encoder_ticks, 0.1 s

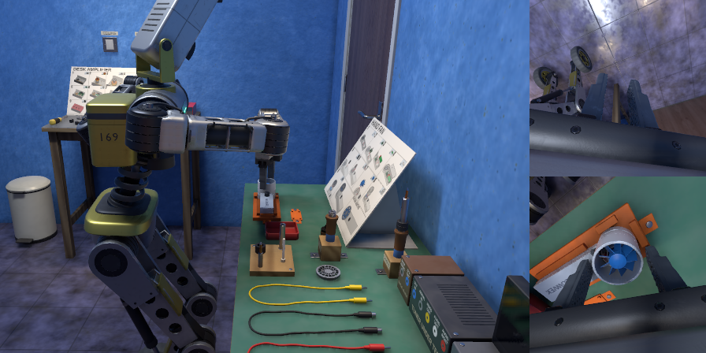R joints 82 -13 -93 76 -97 87 -67, 355 154 68, 0 0 -100, 40 92 0, 68. L joints -63 9 103 113 -109 115 75, -118 534 113, 0 0 -100, 65 76 0, 27. Torso joints 378. Base. Camera 217 -1203 570, 9 94 -33, 100 -9 2
2985,1895,992,2910,943,3039,1286,68,1327,2149,3222,3339,808,3358,2898,27,378,0,0,2048

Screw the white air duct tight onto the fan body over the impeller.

2985,1895,992,2910,943,3040,1285,55,1327,2149,3222,3339,808,3358,2898,27,378,0,0,2048
